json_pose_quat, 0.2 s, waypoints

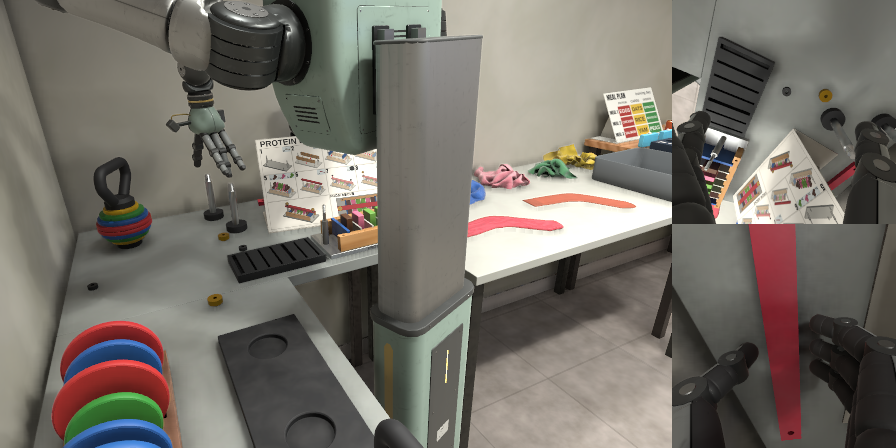R 636 -344 35, -6 4 -100, -87 49 7, 46, tips 0 -33 145, 23 31 146, 0 31 146, -23 31 146. L 445 116 261, 0 -1 -100, 100 0 0, 126, tips 0 76 145, 23 -102 130, 0 -74 147, -23 -102 130. Base. Camera -540 652 548, 66 -64 -39, -71 -70 -4
{"right": {"position": [0.636, -0.344, 0.035], "rotation": [0.016, 0.503, -0.863, -0.031], "gripper": 0.046, "thumb": [0.000, -0.033, 0.145], "index": [0.023, 0.031, 0.146], "middle": [0.000, 0.031, 0.146], "ring": [-0.023, 0.031, 0.146]}, "left": {"position": [0.445, 0.116, 0.261], "rotation": [0.004, 0.708, 0.706, -0.005], "gripper": 0.126, "thumb": [0.000, 0.076, 0.145], "index": [0.023, -0.102, 0.130], "middle": [0.000, -0.074, 0.147], "ring": [-0.023, -0.102, 0.130]}, "base": [0.000, 0.000, 0.000]}

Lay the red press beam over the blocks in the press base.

{"right": {"position": [0.636, -0.344, 0.023], "rotation": [0.015, 0.503, -0.863, -0.030]}, "left": {"position": [0.445, 0.117, 0.261], "index": [0.023, -0.104, 0.128], "ring": [-0.023, -0.104, 0.128]}}
